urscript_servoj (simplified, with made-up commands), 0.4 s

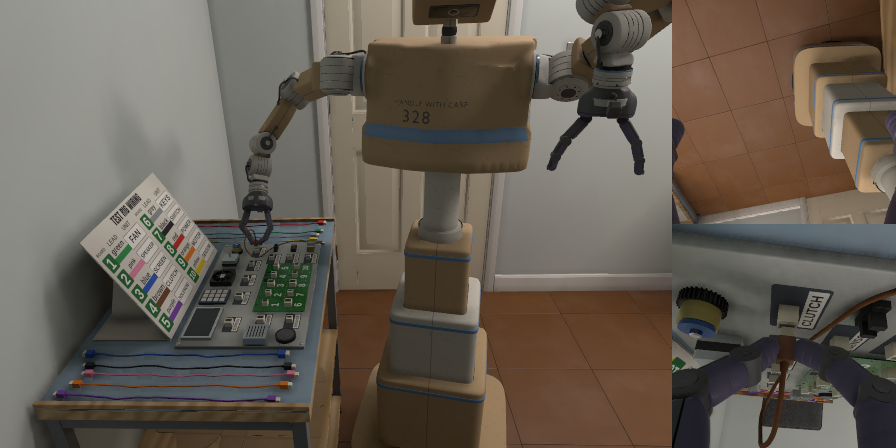R joints 107 142 -147 98 -23 17 -62, 119 -531 47, 66 14 -74, -27 96 -5, 6, tips 0 -10 145, 0 12 147. L joints 143 35 -123 103 -83 41 -122, 360 303 416, 0 0 -100, 0 -100 0, 126, tips 0 75 146, 0 -74 147. Torso joints 659. Base. Camera 1364 98 772, -86 -26 -45, -27 96 -5
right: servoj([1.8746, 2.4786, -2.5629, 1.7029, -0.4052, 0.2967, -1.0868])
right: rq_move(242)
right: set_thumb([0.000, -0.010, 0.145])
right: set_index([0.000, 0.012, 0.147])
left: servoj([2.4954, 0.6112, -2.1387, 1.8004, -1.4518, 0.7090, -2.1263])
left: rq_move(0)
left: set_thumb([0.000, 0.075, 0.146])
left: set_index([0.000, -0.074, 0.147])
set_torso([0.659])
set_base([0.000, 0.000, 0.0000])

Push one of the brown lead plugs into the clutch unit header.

right: servoj([1.9429, 2.5050, -2.5584, 1.6595, -0.4710, 0.2870, -1.1360])
right: rq_move(255)
right: set_thumb([0.000, 0.004, 0.139])
right: set_index([0.000, -0.013, 0.133])
left: servoj([2.4941, 0.6106, -2.1386, 1.8008, -1.4510, 0.7080, -2.1251])
set_base([0.000, 0.000, -0.0004])
